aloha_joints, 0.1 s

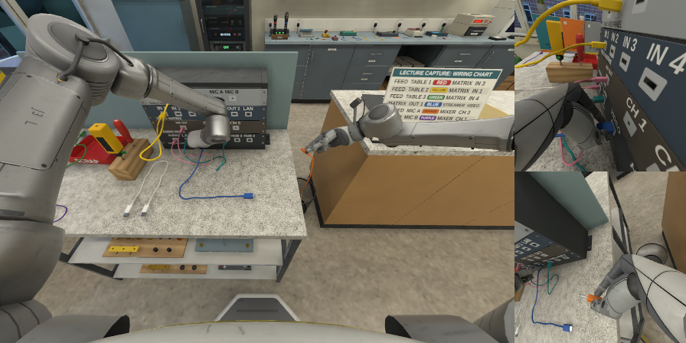R joints 79 75 -102 96 -28 31 -151, 609 -185 998, -30 85 -43, 81 -1 -59, 2, tips 16 35 135, 18 58 135, 7 48 67, -11 47 60. L joints 102 36 -123 80 -112 73 2, 745 241 929, 64 2 -77, 8 -100 4, 7, tips 15 -32 134, 17 -61 135, 7 -49 67, -11 -46 60. Torso joints 713. Base. Head 0 48. Camera 132 -2 1410, 67 0 -74, 0 -100 0
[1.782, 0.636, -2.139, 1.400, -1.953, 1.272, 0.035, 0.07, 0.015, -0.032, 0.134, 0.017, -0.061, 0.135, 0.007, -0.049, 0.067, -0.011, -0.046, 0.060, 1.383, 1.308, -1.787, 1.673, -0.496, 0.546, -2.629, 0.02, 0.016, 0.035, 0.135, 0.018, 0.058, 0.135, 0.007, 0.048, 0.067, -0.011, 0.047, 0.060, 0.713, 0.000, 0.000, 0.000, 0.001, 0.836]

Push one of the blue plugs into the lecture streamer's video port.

[1.780, 0.631, -2.138, 1.391, -1.954, 1.274, 0.036, 0.00, 0.015, -0.036, 0.133, 0.018, -0.057, 0.134, 0.007, -0.049, 0.067, -0.011, -0.047, 0.060, 1.383, 1.307, -1.787, 1.671, -0.495, 0.548, -2.629, 0.00, 0.021, 0.051, 0.130, 0.020, 0.042, 0.130, 0.007, 0.048, 0.067, -0.011, 0.047, 0.060, 0.713, 0.000, 0.000, 0.000, 0.001, 0.833]
